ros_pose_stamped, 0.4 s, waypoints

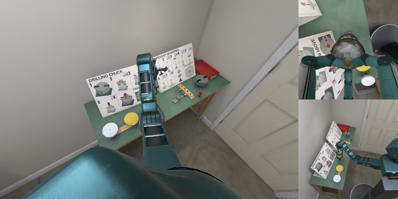R 454 438 261, 0 0 -100, -88 -48 0, 18, tips 0 -18 135, 15 8 136, -15 8 136. Base. Head 46 52. Camera 82 55 825, 42 44 -79, 72 -69 0
pose: {position: {x: 0.4543, y: 0.4383, z: 0.2610}, orientation: {x: 0.860, y: -0.510, z: 0.002, w: 0.001}}
gripper: {position: 0.0177}
thumb: {thumb_x: 0.0000, thumb_y: -0.0178, thumb_z: 0.1349}
index: {index_x: 0.0146, index_y: 0.0084, index_z: 0.1357}
middle: {middle_x: -0.0145, middle_y: 0.0084, middle_z: 0.1356}
base: {forward: 0.0000, left: 0.0000, turn_left: 0.000}
head: {pan: 0.806, tilt: 0.913}

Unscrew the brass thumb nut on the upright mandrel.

pose: {position: {x: 0.4544, y: 0.4380, z: 0.2604}, orientation: {x: 0.768, y: -0.641, z: 0.000, w: 0.000}}
gripper: {position: 0.0222}
thumb: {thumb_x: 0.0000, thumb_y: -0.0212, thumb_z: 0.1351}
index: {index_x: 0.0166, index_y: 0.0094, index_z: 0.1360}
middle: {middle_x: -0.0168, middle_y: 0.0096, middle_z: 0.1362}
